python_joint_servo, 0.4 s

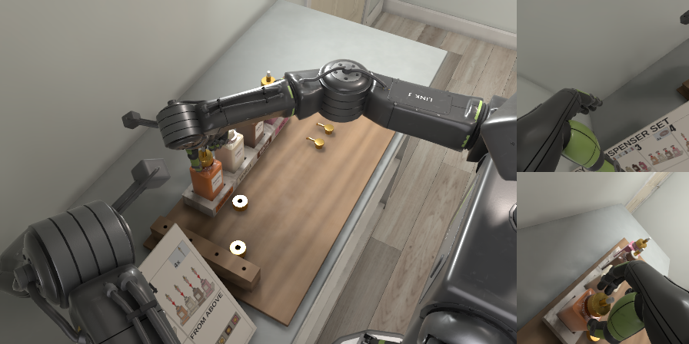R joints 92 -4 -90 48 60 -112 119, 595 -47 159, -1 0 -100, 28 -96 0, 45, tips 15 17 124, 23 77 125, 6 77 125, -10 40 66, -22 40 59. L joints -12 125 36 95 112 -70 26, 467 357 411, 0 0 -100, -100 0 0, 96, tips 15 12 123, 21 -106 124, 4 -106 125, -13 -107 122, -28 -104 102. Torso joints 441. Base. Camera 158 455 920, 32 -54 -78, -86 -51 -1
right.servo_j([1.603, -0.076, -1.571, 0.839, 1.049, -1.948, 2.085])
right.gripper.move(0.045)
right.move_thumb(0.015, 0.017, 0.124)
right.move_index(0.023, 0.077, 0.125)
right.move_middle(0.006, 0.077, 0.125)
right.move_ring(-0.010, 0.040, 0.066)
right.move_little(-0.022, 0.040, 0.059)
left.servo_j([-0.217, 2.187, 0.627, 1.655, 1.950, -1.229, 0.447])
left.gripper.move(0.096)
left.move_thumb(0.015, 0.012, 0.123)
left.move_index(0.021, -0.106, 0.124)
left.move_middle(0.004, -0.106, 0.125)
left.move_ring(-0.013, -0.107, 0.122)
left.move_little(-0.028, -0.104, 0.102)
torso.move(0.441)
base.move(0.000, 0.000, 0.000)

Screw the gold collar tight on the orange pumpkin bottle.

right.servo_j([1.642, 0.231, -1.624, 1.374, 1.008, -1.589, 1.643])
right.gripper.move(0.046)
right.move_thumb(0.014, 0.017, 0.124)
right.move_ring(-0.010, 0.040, 0.065)
left.servo_j([-0.216, 2.186, 0.626, 1.655, 1.949, -1.229, 0.447])
